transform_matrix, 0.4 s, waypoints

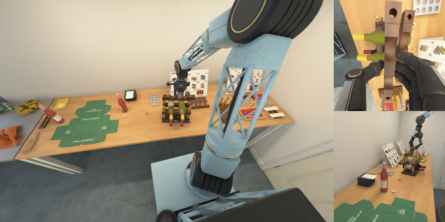R 632 -62 287, 7 -2 -100, 96 -25 8, 22, tips 0 -23 175, 30 22 178, 0 22 178, -30 22 178. Base. Camera 14 186 921, 61 -14 -78, -23 -97 0
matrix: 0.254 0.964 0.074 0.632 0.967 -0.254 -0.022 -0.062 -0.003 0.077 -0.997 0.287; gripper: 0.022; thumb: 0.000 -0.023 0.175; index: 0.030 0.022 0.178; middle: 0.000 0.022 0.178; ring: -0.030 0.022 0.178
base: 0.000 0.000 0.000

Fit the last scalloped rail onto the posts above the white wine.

matrix: 0.240 0.968 0.070 0.636 0.971 -0.239 -0.021 -0.052 -0.003 0.073 -0.997 0.274; gripper: 0.008; thumb: 0.000 0.002 0.164; index: 0.030 0.007 0.173; middle: 0.000 0.008 0.173; ring: -0.030 0.008 0.173
